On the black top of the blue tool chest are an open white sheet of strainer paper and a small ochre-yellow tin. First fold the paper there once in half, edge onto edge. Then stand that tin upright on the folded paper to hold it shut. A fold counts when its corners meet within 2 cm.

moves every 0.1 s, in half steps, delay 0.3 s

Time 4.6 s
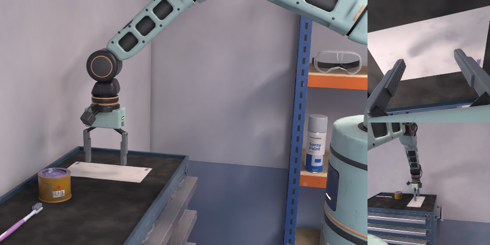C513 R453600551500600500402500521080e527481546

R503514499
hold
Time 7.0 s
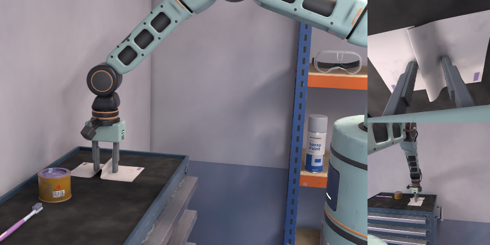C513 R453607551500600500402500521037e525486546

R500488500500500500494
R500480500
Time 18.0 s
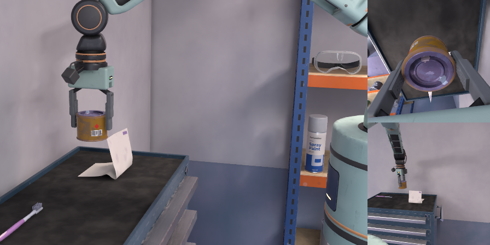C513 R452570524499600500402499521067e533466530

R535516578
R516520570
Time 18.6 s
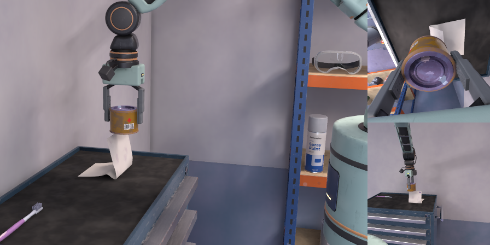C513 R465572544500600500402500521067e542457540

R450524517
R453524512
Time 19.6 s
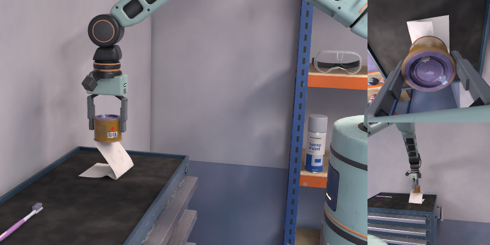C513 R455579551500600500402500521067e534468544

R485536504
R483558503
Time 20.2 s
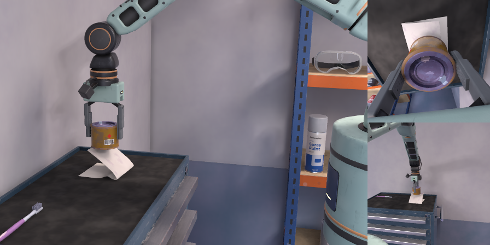C513 R453583551500600500402500521067e532472545

R500544500
R500532500
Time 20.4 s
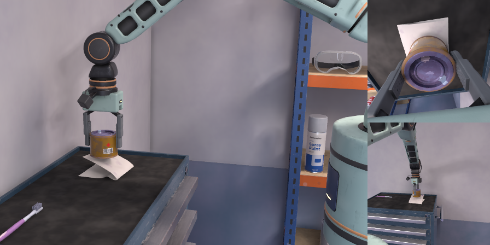C513 R452590551500600500402500521067e530476545

R500524500
hold
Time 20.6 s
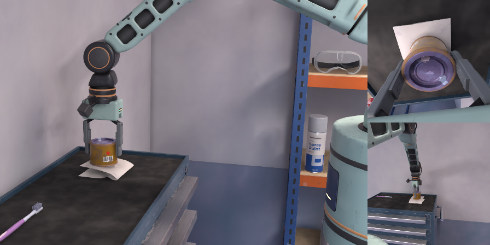C513 R452595551500600500402500521067e529479545

hold
hold
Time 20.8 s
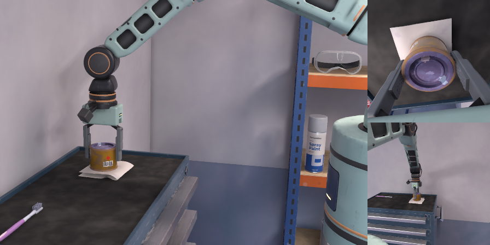C513 R452598551500600500402500521067e528481545

hold
R500500500500500500513
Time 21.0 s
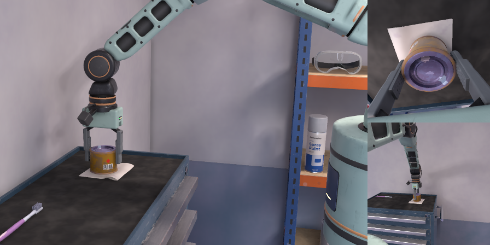C513 R452599551500600500402500521067e527482545

hold
hold
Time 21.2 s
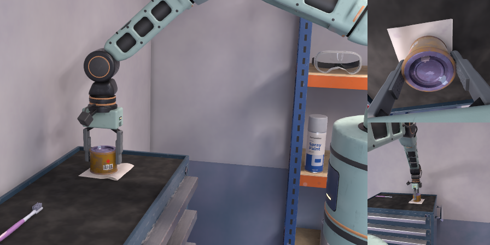C513 R452599551500600500402500521067e527482545

hold
R503498499
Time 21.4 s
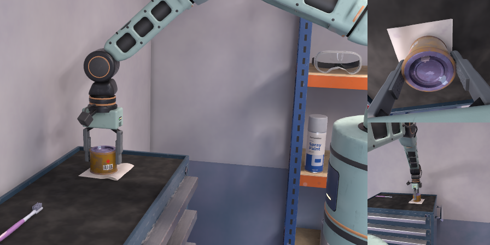C513 R452599551500600500402500521067e527482545

hold
hold
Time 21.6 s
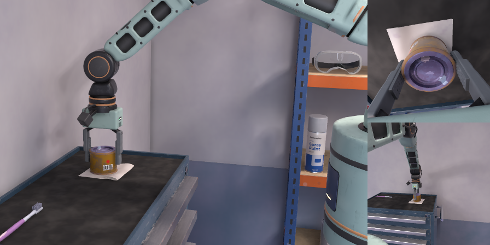C513 R452599551500600500402500521067e527482545

hold
hold
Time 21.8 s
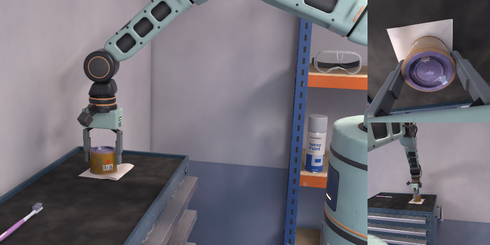C513 R452599551500600500402500521067e527482545

hold
R500488500
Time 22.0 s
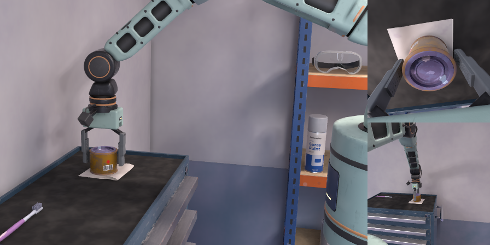C513 R452599551500600500402500521080e527482545

R500470500
R500446500
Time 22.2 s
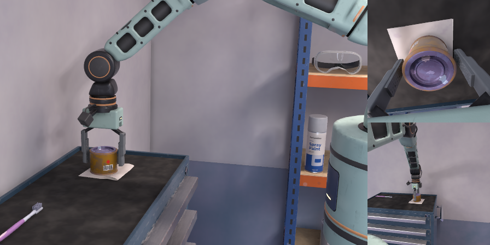C513 R452599551500600500402500521080e527482545

R503426499
R511412498
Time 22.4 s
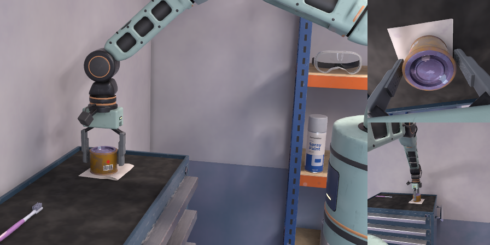C513 R452599551500600500402500521080e527482545

R522402495
R536400493
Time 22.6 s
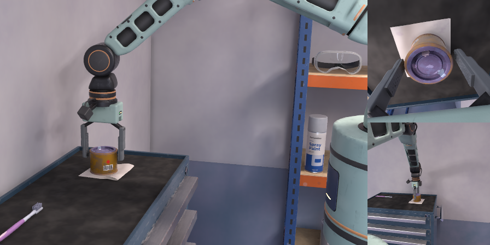C513 R452594551500600500402500521080e528480545

R544400491
R546408492
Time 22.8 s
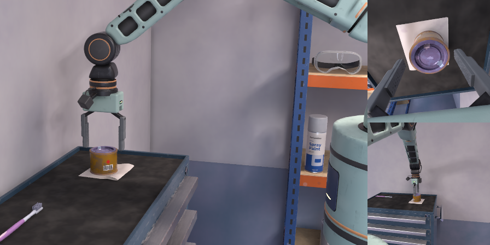C513 R452589551500600500402500521080e530476545

R540422493
R530442494498500499500
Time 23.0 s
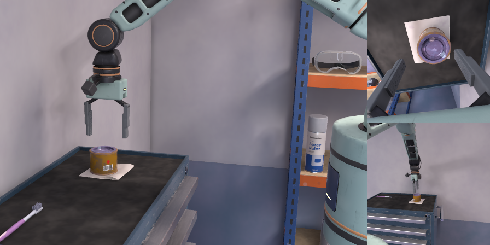C513 R455580551500600501402500521080e534470545

hold
R508484498
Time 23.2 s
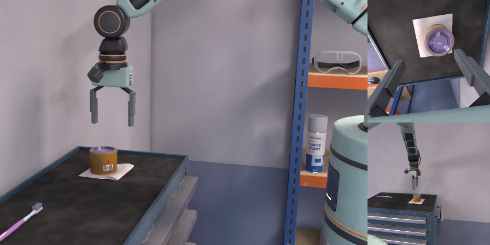C513 R459572550500600501402500521080e538463544

hold
hold
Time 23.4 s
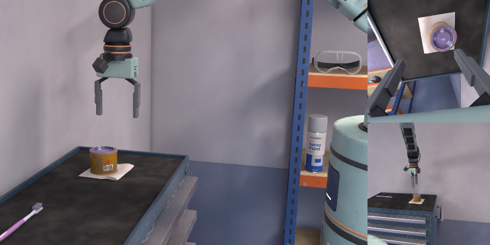C513 R461568550500600500402500521080e541459544

hold
hold
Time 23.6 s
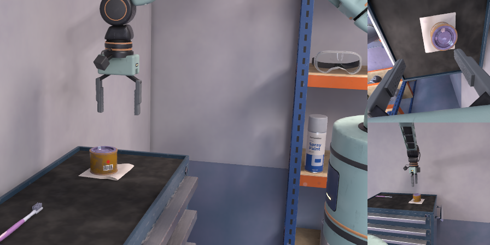C513 R462567549500600500402500521080e542458544

hold
hold
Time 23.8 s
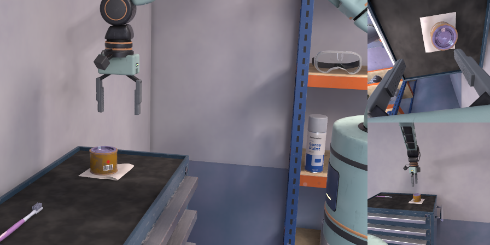C513 R462567549500600500402500521080e542458544

hold
hold
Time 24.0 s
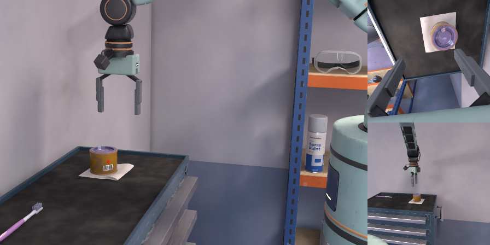C513 R462567549500600500402500521080e542458544

hold
hold
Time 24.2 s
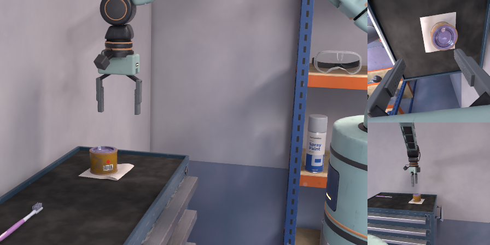C513 R462567549500600500402500521080e542458544

hold
hold
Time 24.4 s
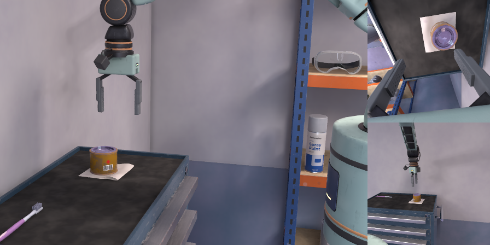C513 R462567549500600500402500521080e542458544

done
